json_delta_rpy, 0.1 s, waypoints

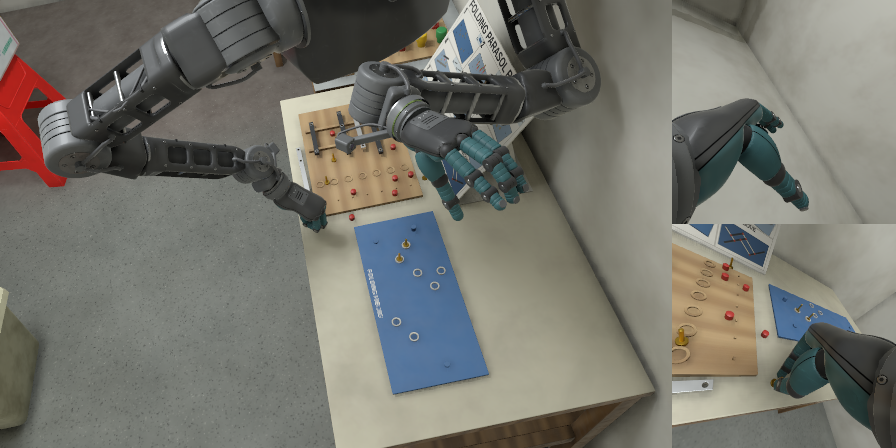R 22 -197 27, 0 0 -100, 83 56 0, 0, tips 15 37 125, 16 54 126, 7 43 74, -10 40 66. L 446 -154 505, 84 0 -55, -55 0 -84, 96, tips 15 12 123, 21 -106 124, 4 -106 125, -13 -107 122. Base. Camera 702 -471 1048, -52 25 -82, 57 82 -11

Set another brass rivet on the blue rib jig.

{"right": {"position": {"x": -1.0, "y": 0.7, "z": -0.2}, "thumb": {"thumb_x": 1.0, "thumb_y": 5.0, "thumb_z": -2.0}, "index": {"index_x": 1.4, "index_y": -5.3, "index_z": -1.2}, "middle": {"middle_x": 0.0, "middle_y": 0.0, "middle_z": -3.0}, "ring": {"ring_x": 0.0, "ring_y": 0.0, "ring_z": -2.0}}, "left": {"position": {"x": 0.1, "y": 0.0, "z": 0.7}, "rotation": {"roll": -0.2, "pitch": 0.3, "yaw": 0.3}}, "base": {"forward": -0.2, "left": 0.1, "turn_left": 0.0}}
